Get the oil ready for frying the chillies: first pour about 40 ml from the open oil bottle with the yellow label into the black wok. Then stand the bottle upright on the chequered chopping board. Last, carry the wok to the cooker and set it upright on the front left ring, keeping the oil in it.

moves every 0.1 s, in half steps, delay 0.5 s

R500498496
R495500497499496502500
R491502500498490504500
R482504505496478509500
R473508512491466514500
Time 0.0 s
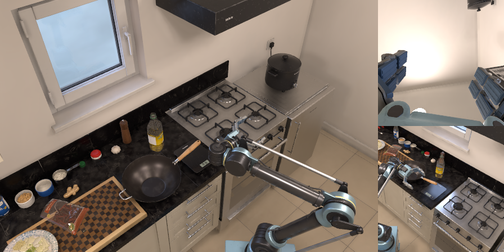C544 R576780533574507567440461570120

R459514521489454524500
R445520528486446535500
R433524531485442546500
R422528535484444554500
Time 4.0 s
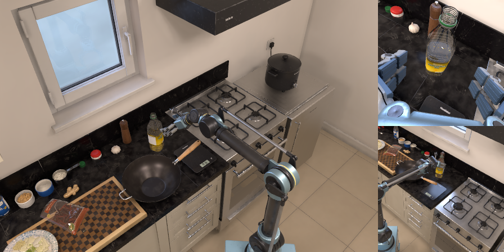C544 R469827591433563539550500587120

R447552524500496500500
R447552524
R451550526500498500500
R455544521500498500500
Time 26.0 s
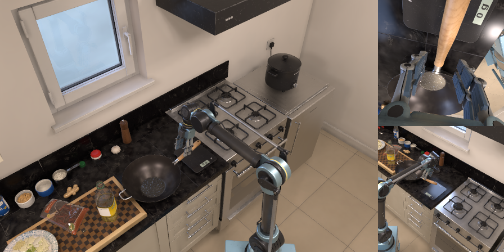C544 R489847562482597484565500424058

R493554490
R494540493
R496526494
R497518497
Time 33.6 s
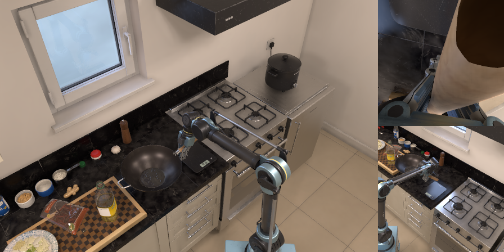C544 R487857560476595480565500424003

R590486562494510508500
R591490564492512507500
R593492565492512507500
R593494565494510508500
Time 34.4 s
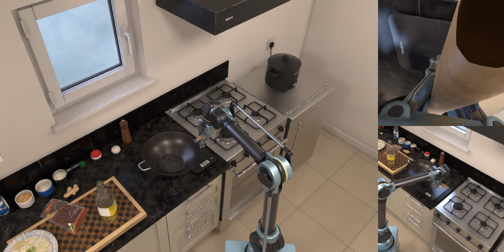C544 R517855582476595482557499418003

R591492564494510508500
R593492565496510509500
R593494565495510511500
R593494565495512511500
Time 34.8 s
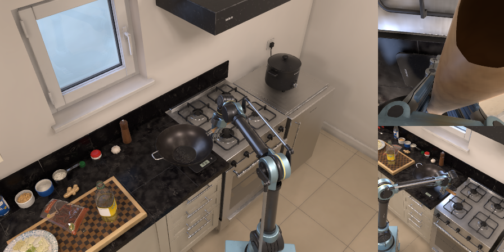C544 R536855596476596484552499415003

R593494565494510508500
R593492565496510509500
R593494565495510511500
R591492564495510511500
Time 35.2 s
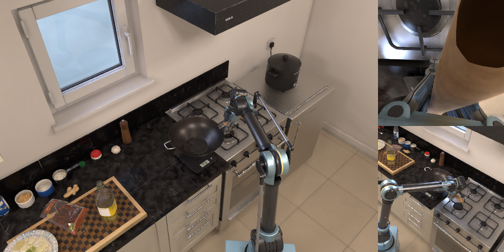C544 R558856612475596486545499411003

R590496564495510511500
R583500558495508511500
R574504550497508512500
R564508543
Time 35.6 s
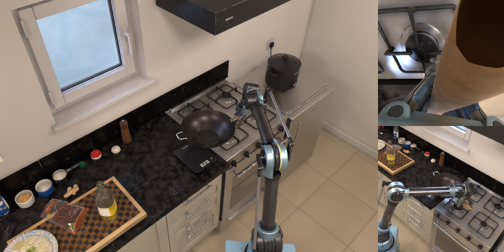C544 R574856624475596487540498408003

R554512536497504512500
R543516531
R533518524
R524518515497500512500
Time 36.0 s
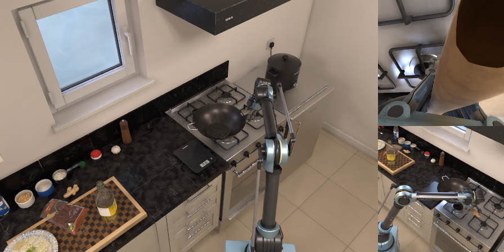C544 R594857638475596488534497406003

R517516510
R511512505
R507508503496500514500
R504504502
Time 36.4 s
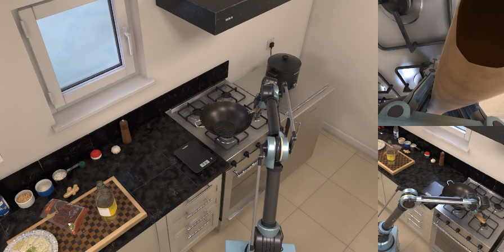C544 R603862645475596489532498405003

R500500500
R498498499496502514500
R501496498
R499496497499500511500
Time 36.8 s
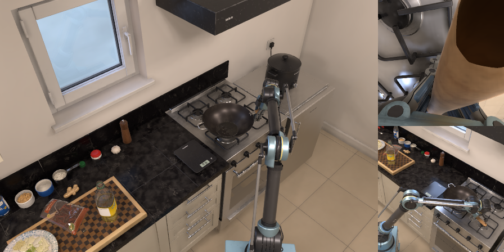C544 R606867647477597490532498405003

R499494497
R499492497498500510500
hold
hold
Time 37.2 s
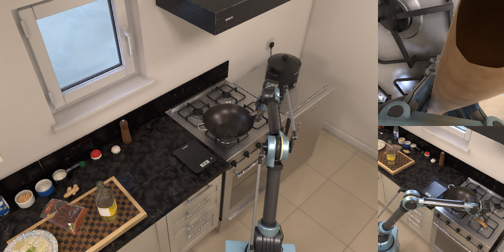C544 R607869647477597490532498405003

hold
hold
hold
hold
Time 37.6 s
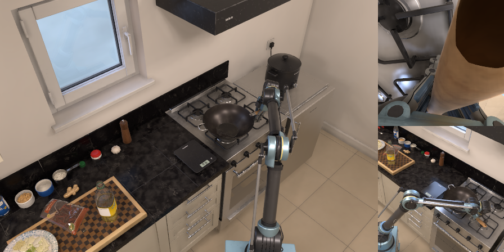C544 R606869647476597490532499405003

hold
hold
hold
hold
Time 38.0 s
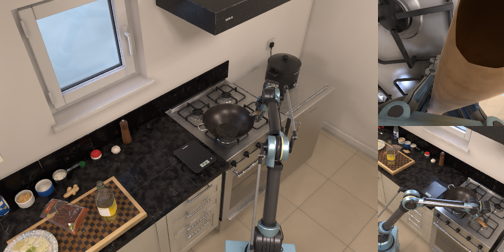C544 R606869647476597490532499405003

R499494497
hold
R499496497
hold
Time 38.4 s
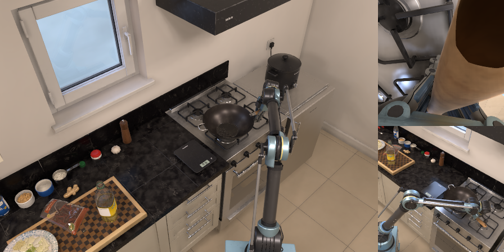C544 R606869647476597490532499405003

hold
hold
R499500497504500495510
R499500497504500495508
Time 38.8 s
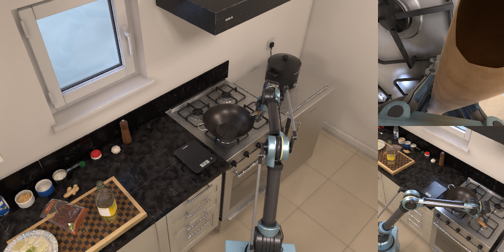C544 R606869647476597490532499405003

hold
hold
hold
hold
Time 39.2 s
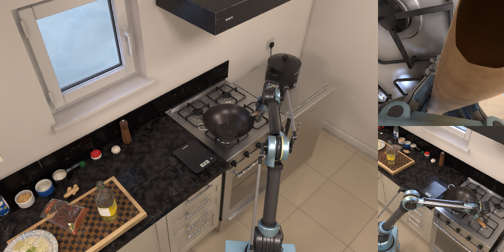C544 R607870647476597491532499405003

hold
hold
R501498498500500500519
hold
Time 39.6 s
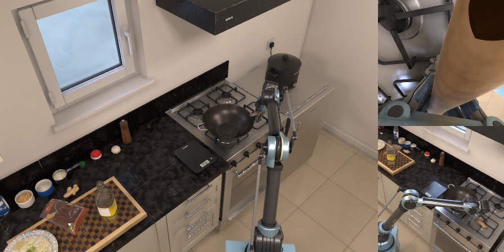C544 R606870647477597492532500405007

hold
hold
R499494497500500500519
R501488498
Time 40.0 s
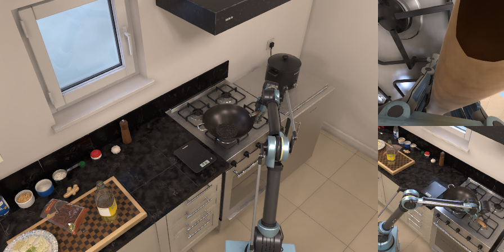C544 R606870647477597492532500405014

R503480499500500500516
R504468500
R506456501
R508440502
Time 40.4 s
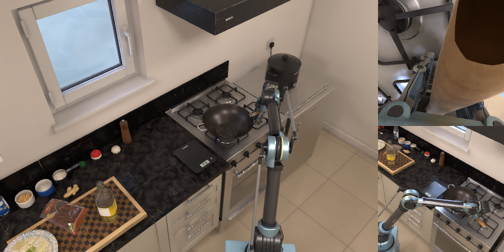C544 R606870647477597492532500405036

R510428502
R513416501
R513410501
R513408501
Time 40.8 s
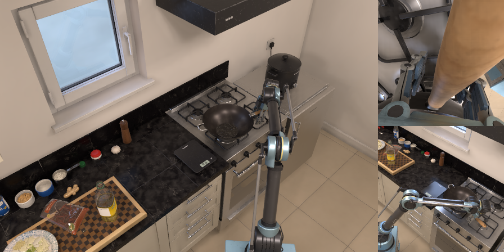C544 R607865647477597492532500405060

R512408503
R512412503
R512420503
R509438500
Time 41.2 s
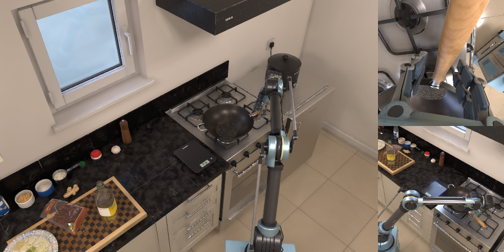C544 R609850648477597492532499405060

R506460501
R503480499
hold
hold
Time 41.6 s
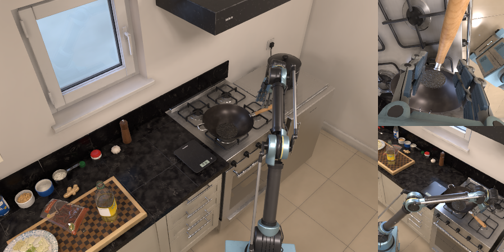C544 R612831649477597492532499405060

hold
hold
hold
R499498497
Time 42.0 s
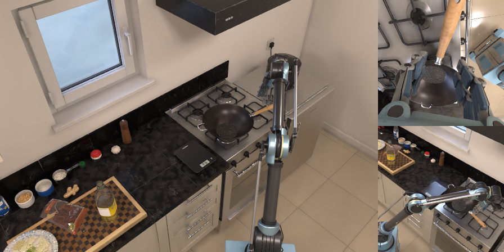C544 R613825649477597492532500405060

hold
hold
hold
hold
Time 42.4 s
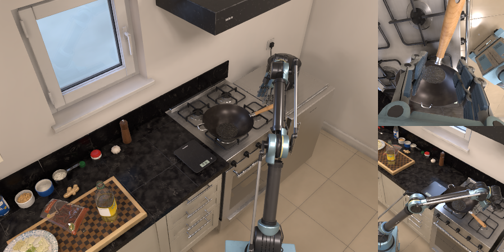C544 R613826649477597492532500405060

hold
hold
hold
hold
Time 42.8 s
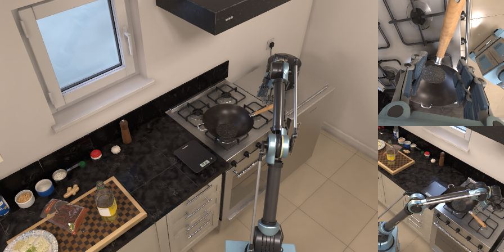C544 R613826649477597492532500405060

hold
hold
hold
hold
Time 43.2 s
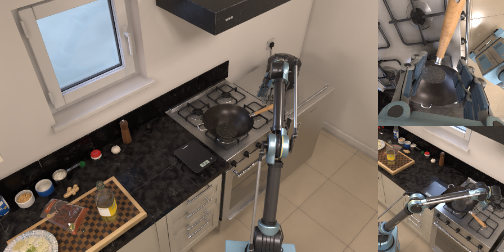C544 R613826649477597492532500405060

hold
hold
hold
hold
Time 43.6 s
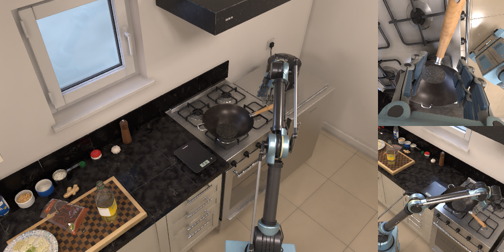C544 R613826649477597492532500405060

hold
hold
hold
hold
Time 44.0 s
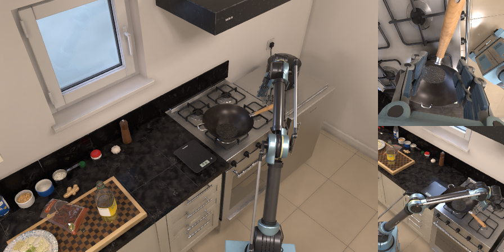C544 R613826649477597492532500405060

hold
hold
hold
hold
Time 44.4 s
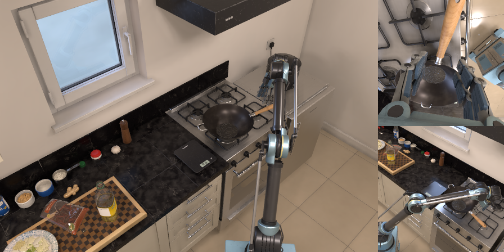C544 R613826649477597492532500405060

hold
hold
hold
hold
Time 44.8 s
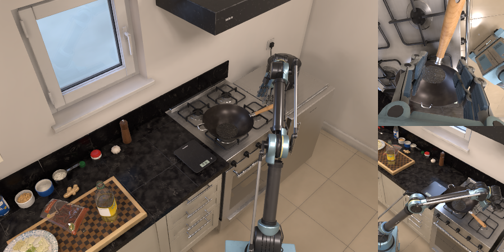C544 R613826649477597492532500405060

hold
hold
hold
hold
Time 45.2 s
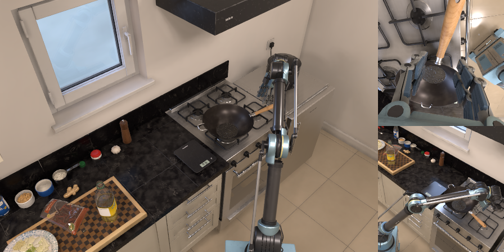C544 R613826649477597492532500405060

done
